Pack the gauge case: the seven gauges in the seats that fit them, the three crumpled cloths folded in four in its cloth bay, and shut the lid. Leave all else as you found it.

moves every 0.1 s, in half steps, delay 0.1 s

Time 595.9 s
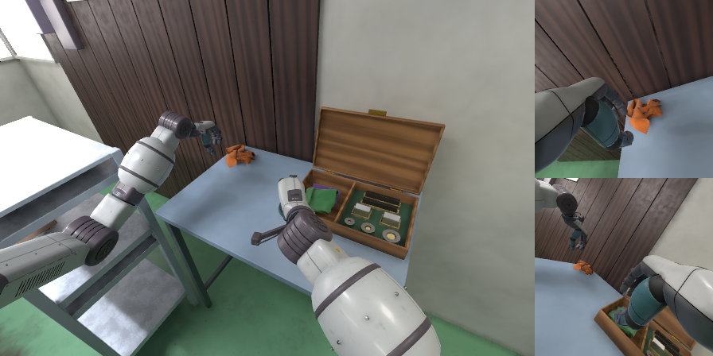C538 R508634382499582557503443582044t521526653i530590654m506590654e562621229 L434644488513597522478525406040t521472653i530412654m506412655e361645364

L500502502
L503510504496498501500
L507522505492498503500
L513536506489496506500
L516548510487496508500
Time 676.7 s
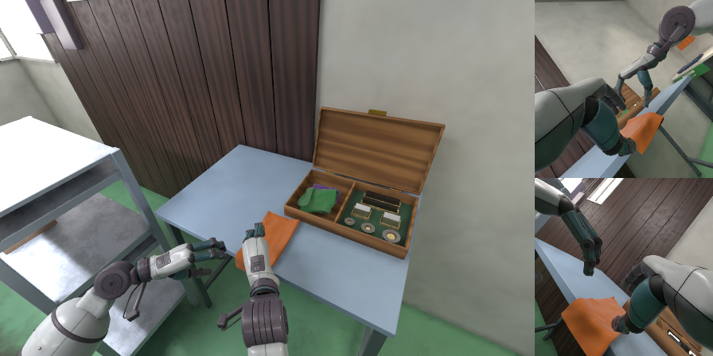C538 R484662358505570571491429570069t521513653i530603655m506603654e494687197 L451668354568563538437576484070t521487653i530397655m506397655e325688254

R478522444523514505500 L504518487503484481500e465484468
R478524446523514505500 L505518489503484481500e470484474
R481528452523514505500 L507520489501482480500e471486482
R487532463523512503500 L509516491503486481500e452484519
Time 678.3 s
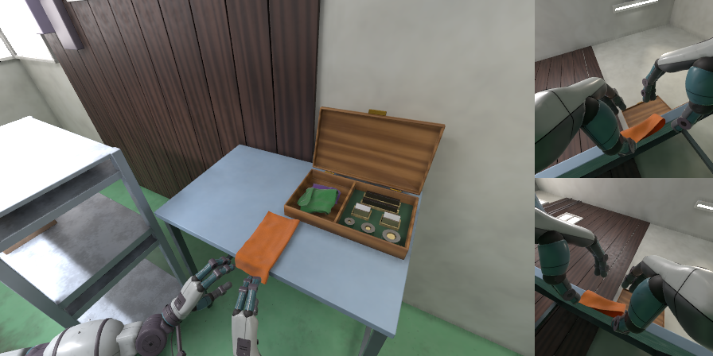C538 R479683340519522596502402522069t521513653i530603655m506603654e456688171 L458682352577523560480597487070t521487653i530397655m506397655e303676289

hold
hold
R502502502504500497500 L502502502504500497500
R503506506507500495500 L505504503509500495500
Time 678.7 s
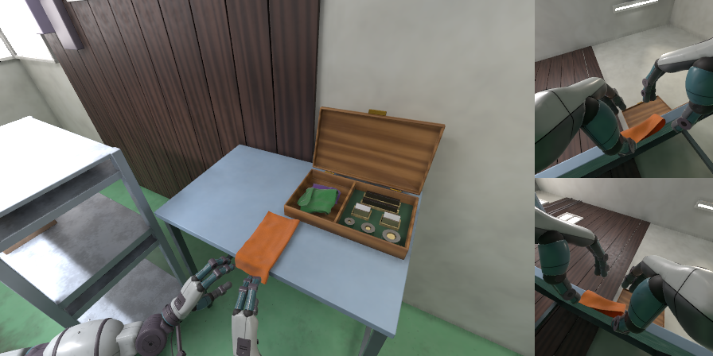C538 R479683340519522596502402522069t521513653i530603655m506603654e456687171 L458682352577523560481597488070t521487653i530397655m506397655e303676289

R504510512513500492500 L509510507513500492500
R502512516517500492500 L512512511517500490500
R502514516519500489500 L514514512518500487500
R504512518519500489500 L514514512518500487500
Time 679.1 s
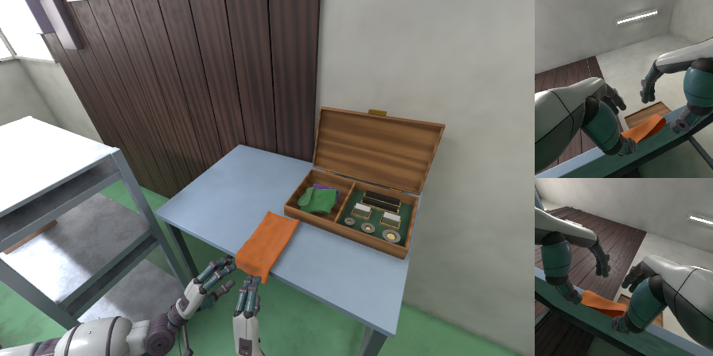C538 R479685343520509598495401511069t521513653i530603655m506603654e459689176 L460684354578510562488599499070t521487653i530397655m506397655e308678295

R506512517517498490500 L514514510519500489500
R506512517517498490500 L514512512519500489500
R509512519517500490500 L515510518517500490500
R512508525515500490500 L515508524515500492500
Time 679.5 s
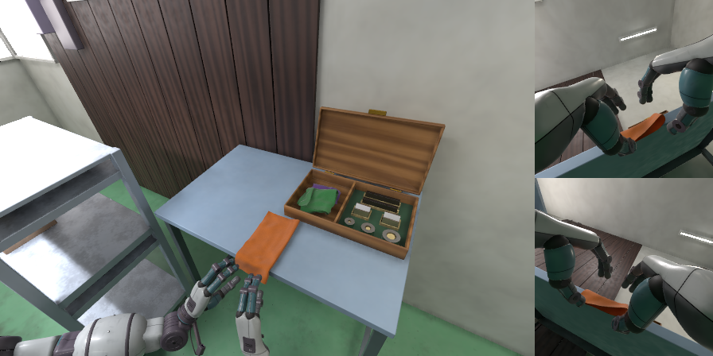C538 R480686346520497598488401499069t521513653i530603655m506603654e462691183 L463686356578497562495599511070t521487653i530397655m506397655e314679299

R514506528515500490500 L516506526515500492500
R516506526513500492500 L518506526513500492500
R515504524511500492500 L518504526511500492500
R517500524509500493500 L516500526509500495500
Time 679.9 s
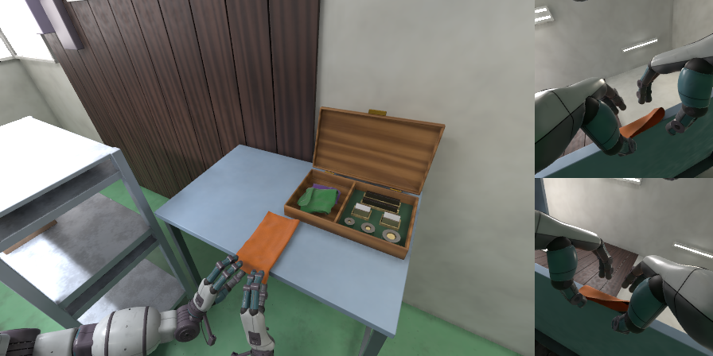C538 R483687352519484597481403488069t521513653i530603655m506603654e466693195 L466686362578484561502597522070t521487653i530397655m506397655e324682305

R513494522507500495500 L513496522506500497500e521500523
R511490519506500497500 L511490519504500497500
R506486511 L506486511
R503488504e514498498 L503486504
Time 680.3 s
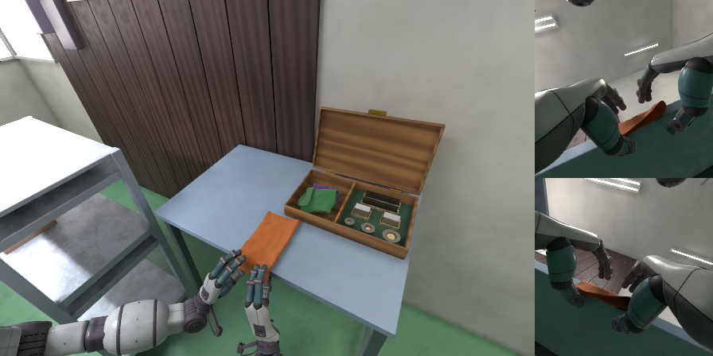C538 R486685355519480596478404484069t521513653i530603655m506603654e468693200 L469684366577480560505597526070t521487653i530397655m506397655e327682309

R500492498e515498494 L500490498
hold
hold
hold
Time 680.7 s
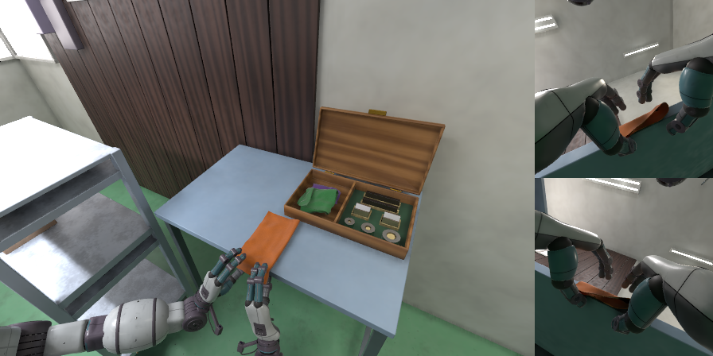C538 R486684355519480596478404484069t521513653i530603655m506603654e470693200 L469683366577481560504597525070t521487653i530397655m506397655e327681309

hold
R500500498t500506500i500497500m500497500 L498502498t500494500i500503500m500504500
R497502494t500509500i500493500m500493500 L497504494t500491500i500506500m500507500
R495502491t500512500i500490500m500490500 L495504493t500488500i500509500m500510500
R495502491t500511500i500489500m500489500 L495502491t500489500i500511500m500511500
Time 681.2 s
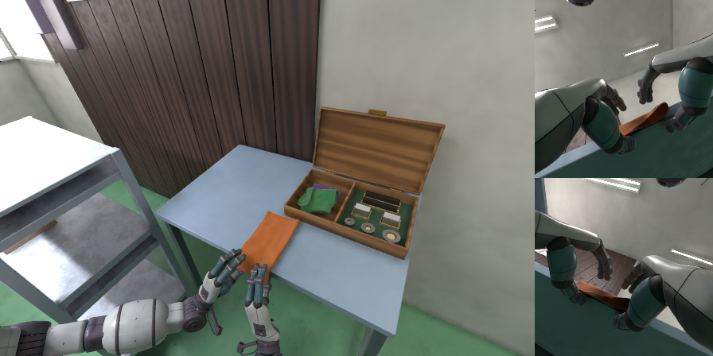C538 R485684355519480596478404484058t521519653i530598655m506599654e470693199 L468684365577481560504597525059t521481653i530401655m506402655e327681309

R495500493t500510500i500489500m500489500 L495500493t500502500i500511500m500511500
R497500492t500508500i500494500m500494500 L495498493i500506500m500506500
R497500492t500502500i500494500m500495500 L495496495i500506500m500505500
R497498492t500503500m500496500 L495496493t500495499i500503499m500501499
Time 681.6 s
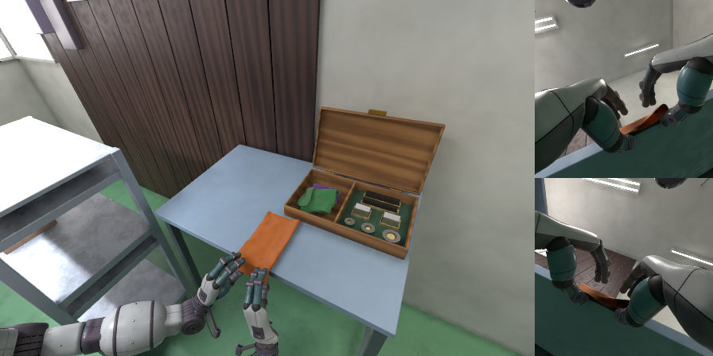C538 R484684353519480596478404484035t521531653i530586655m506587654e469693197 L467684364577481560504597525047t521481653i530413655m506414655e325681307

R495496495t500504499i500495499m500498500 L495496495t501482497i500510497m500504498
R497496494t500501500i500499500 L495498495t500496500i500502500m500502500
Rt500502500i500498500m500499500 L495498497t500499501
R499498496t500499500i500501500 Lt501493500i500503500m500502500
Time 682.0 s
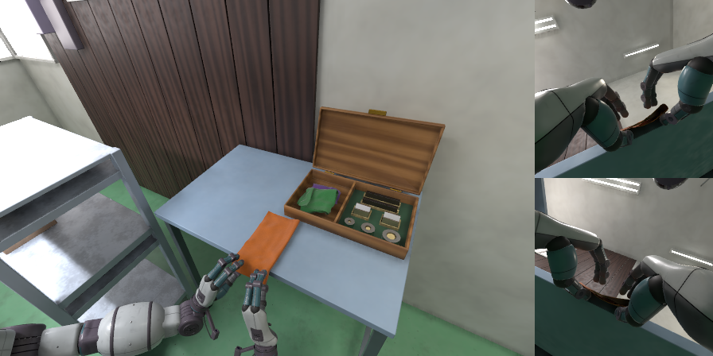C538 R484684351519480596478404484030t521533653i530583655m506584654e469693196 L466683362577481560504597525036t521473653i530418655m506417654e324681307

L498498498t500500501i500499500m500500501
R500498498 Lt500498500m500499500
L500498500t500498500i500501500m500501500
Lt500497500i500499500m500500499
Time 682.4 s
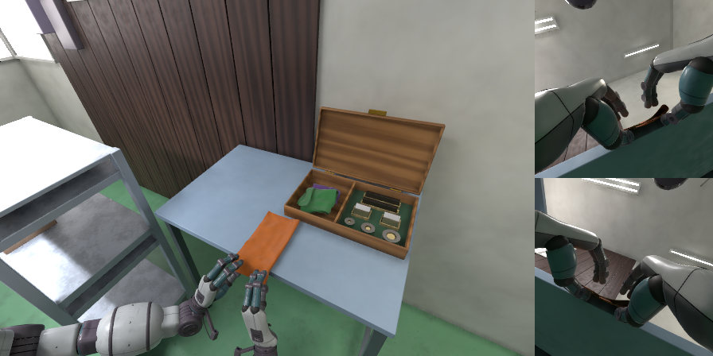C538 R484683351519480596478404484030t521532653i530583654m506583654e469693195 L466683362577481560504597525032t522470653i530418654m506417654e323681307

hold
Lm500499500
Rt500501500i500499500m500498500 Lt500499500i500501500m500501500
Rt500504500i500496500m500495500 L500502500t500495500i500504500m500504501
R502502502
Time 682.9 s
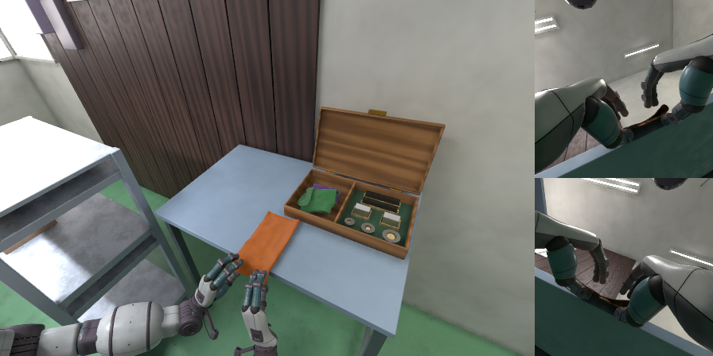C538 R484683351519480596478404484029t521533653i530583654m506582654e469693195 L466683362577481560504597525029t522467653i530418654m506418654e323681307

Rt500504500i500496500m500495500 L500502502t499495500i500504500m500504500
R502502502t500503500i500496500m500495500 L500502502t499496500i500504500m500506500
R500502502t500503500i500496500m500495500 L500502502t500496500i500504500
R500502502t500503500i500496500m500495500 L500502502t500495500i500504500m500505500
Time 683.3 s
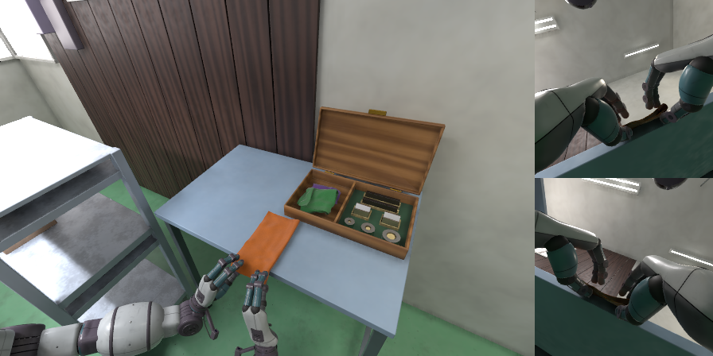C538 R484684351519480596478404484018t522538653i530577654m506576655e469693196 L466683363577481560504597525017t521461653i530423654m506424655e324681307

R502502502t500503500i500496500m500495500 L500502502t500495500i500504500m500506500
Rt500504500i500496500m500495500 L500504502t500495500i500504500m500506500
R502502500i500495500m500495500 Lt500495500i500504500m500506500
R500502500t500504500i500495500m500495500 L500502502t500495500i500505500m500506500
